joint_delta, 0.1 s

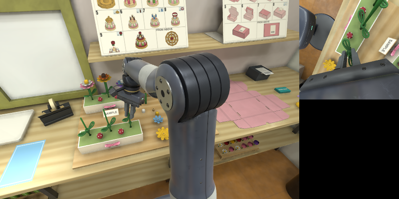R joints -10 26 79 12 82 52, 469 115 158, -16 18 -97, 71 71 1, 17. Torso joints 360. Base. Head -14 41. Camera 22 133 634, 73 -18 -66, -24 -97 0

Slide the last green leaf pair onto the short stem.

R499514526501460493494 B500500500
